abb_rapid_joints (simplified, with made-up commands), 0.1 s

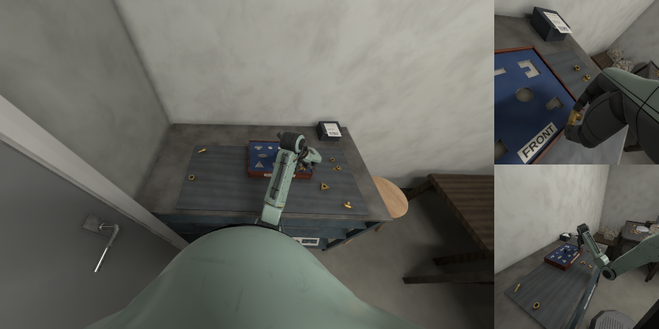R joints 22 22 111 -29 -106 36, 569 -281 900, 0 1 -100, 30 -95 -1, 17, tips 20 31 148, 20 81 150, 8 54 76, -13 51 67. Torso joints 572. Base. Camera 104 -2 1544, 60 -2 -80, -3 -100 0
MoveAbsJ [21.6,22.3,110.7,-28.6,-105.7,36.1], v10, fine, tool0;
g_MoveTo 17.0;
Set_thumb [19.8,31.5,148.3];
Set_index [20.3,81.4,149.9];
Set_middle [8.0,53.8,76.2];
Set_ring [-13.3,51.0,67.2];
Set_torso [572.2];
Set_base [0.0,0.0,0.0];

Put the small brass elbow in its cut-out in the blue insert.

MoveAbsJ [19.3,25.9,104.4,-33.9,-107.4,44.9], v300, fine, tool0;
g_MoveTo 1.6;
Set_thumb [20.7,42.6,145.8];
Set_index [22.0,69.1,147.0];
Set_middle [8.1,53.9,76.2];
Set_ring [-13.3,50.7,67.7];
